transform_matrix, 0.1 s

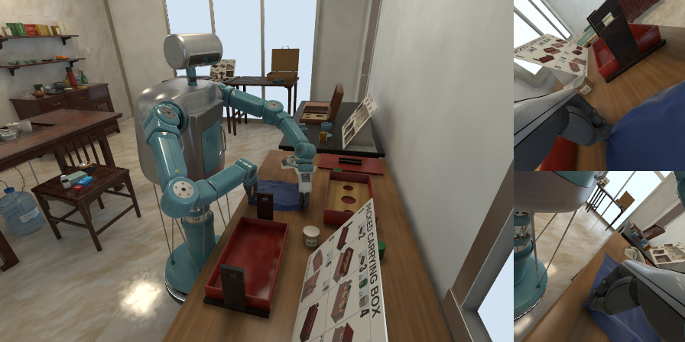R 335 -90 30, 0 0 -100, 0 100 0, 0, tips 14 40 125, 23 45 124, 4 48 126. L 554 -89 29, -1 0 -100, -26 97 1, 0, tips 12 -39 124, 22 -44 123, 4 -48 125. Base. Camera 627 -995 664, -25 85 -47, 96 27 -3
right matrix: -1.000 0.001 -0.003 0.335 0.001 1.000 0.004 -0.090 0.003 0.004 -1.000 0.030; gripper: 0.000; thumb: 0.014 0.040 0.125; index: 0.023 0.045 0.124; middle: 0.004 0.048 0.126
left matrix: -0.966 -0.259 -0.009 0.554 -0.259 0.966 0.005 -0.089 0.007 0.007 -1.000 0.029; gripper: 0.000; thumb: 0.012 -0.039 0.124; index: 0.022 -0.044 0.123; middle: 0.004 -0.048 0.125
base: 0.000 0.000 0.000

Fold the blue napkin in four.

right matrix: -1.000 -0.001 -0.004 0.335 -0.001 1.000 0.002 -0.085 0.004 0.002 -1.000 0.018; thumb: 0.017 0.063 0.116; index: 0.019 0.034 0.118; middle: 0.005 0.040 0.121
left matrix: -0.966 -0.260 -0.004 0.555 -0.260 0.966 0.003 -0.084 0.003 0.004 -1.000 0.017; thumb: 0.017 -0.061 0.116; index: 0.019 -0.035 0.118; middle: 0.005 -0.042 0.122
